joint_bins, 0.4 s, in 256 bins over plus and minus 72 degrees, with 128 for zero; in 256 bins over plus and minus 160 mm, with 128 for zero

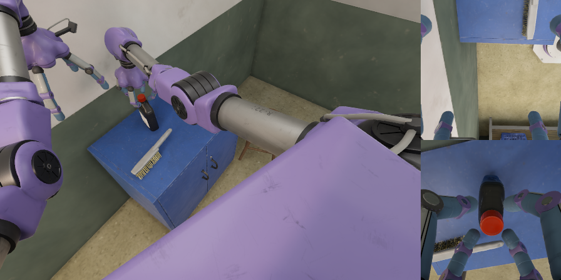R joints 63 -6 26 27 -99 164, 814 -179 197, 12 0 -99, -61 -79 -7, 57, tips 0 -38 179, 38 0 179, 0 38 179, -38 0 179. L joints 67 -19 48 58 -155 146, 737 36 404, 0 0 -100, -42 -91 0, 195, tips 0 110 179, 110 0 179, 0 -110 179, -110 0 179. Camera 79 -41 839, 47 -33 -82, -57 -82 0

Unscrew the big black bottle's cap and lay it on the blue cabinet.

128 128 128 128 127 130 75 128 128 128 128 128 128 128 128 128 128 128 128 128 128 128 128 128 128 255 128 128 128 128 128 128 128 128 128 128 128 128
